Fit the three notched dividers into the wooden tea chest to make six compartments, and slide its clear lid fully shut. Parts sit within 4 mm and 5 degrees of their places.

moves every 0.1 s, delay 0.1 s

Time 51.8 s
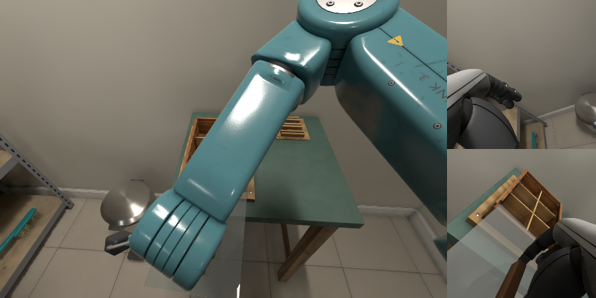C545 R488598295501600501515499599036t515511624i515580625m507545563e530519315 L386503271500600500535500406096t515512623i521394624m504394625e373511210 E480546

R495501502
R495500502500499500500
R499500503500498500500
R502499503499496500500
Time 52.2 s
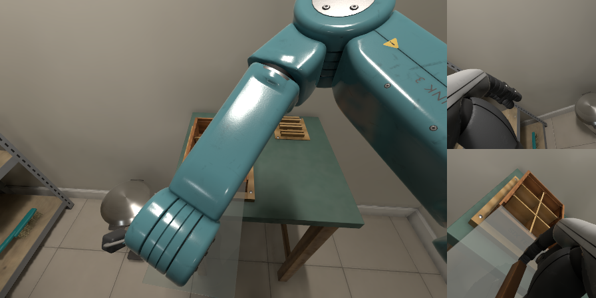C545 R487598296501600501514499599036t515511624i515580625m507545563e530519315 L386503271500600500535500406096t515512623i521394624m504394625e373511210 E480546

R504500503499495500500
R505500503499496500500
R505501503499497500500
R505501503499497500500
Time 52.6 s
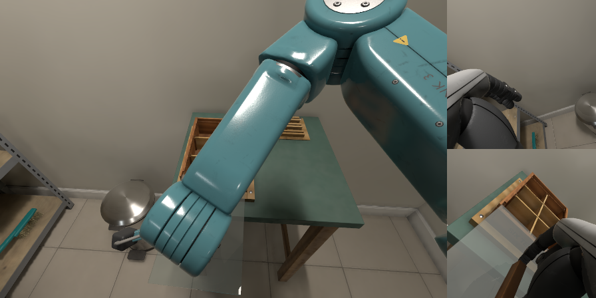C545 R489598297501600499508501600036t515511624i515580625m507545563e534519316 L386503271500600500535500406096t515512623i521394624m504394625e373511210 E480546

R504501504
R503500505
R502500506500499500500
R502500506
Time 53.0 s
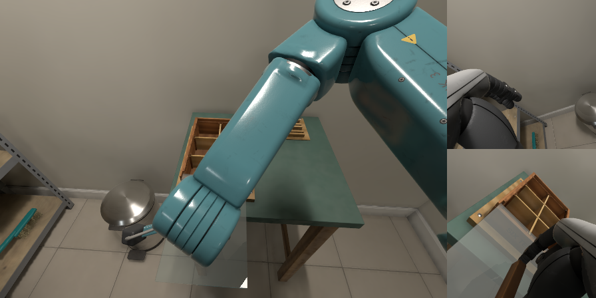C545 R490599299501600499506501600036t515511624i515580625m507545563e537519317 L386503271500600500535500406096t515512623i521394624m504394625e373511210 E480546

R502500506
R501500505
R500500505501500500500
R500499504
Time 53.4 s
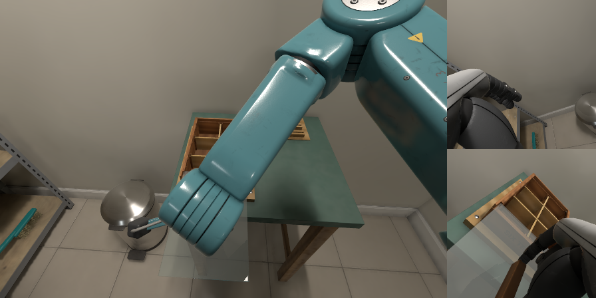C545 R491599301501600499505501600036t515511624i515580625m507545563e539518317 L386503271500600500535500406096t515512623i521394624m504394625e373511210 E480546

hold
hold
R500500500
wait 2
R500499504501501500500
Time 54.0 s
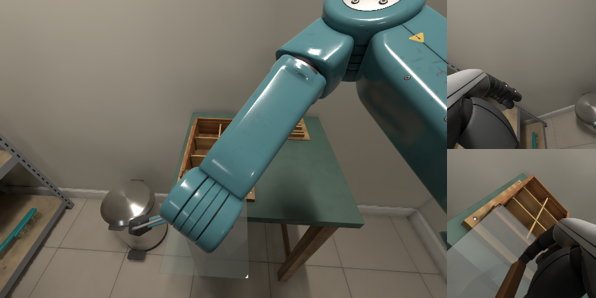C545 R491599302501600500505500600036t515511624i515580625m507545563e539518317 L386503271500600500535500406096t515512623i521394624m504394625e373511210 E480546

R500499510
R500500519
R501500526500501501500t502521498
R502500534
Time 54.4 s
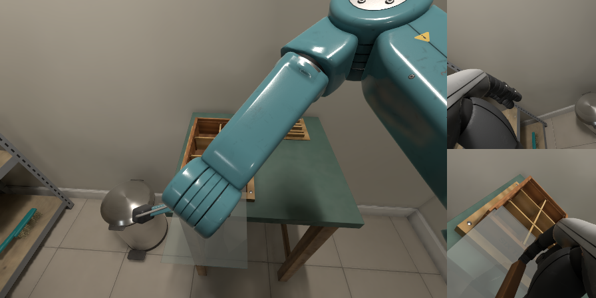C545 R491599309501600500507500600036t515511624i515580625m507545563e543518318 L386503271500600500535500406096t515512623i521394624m504394625e373511210 E480546

R503499539
R503499542
R503499542
R502499542
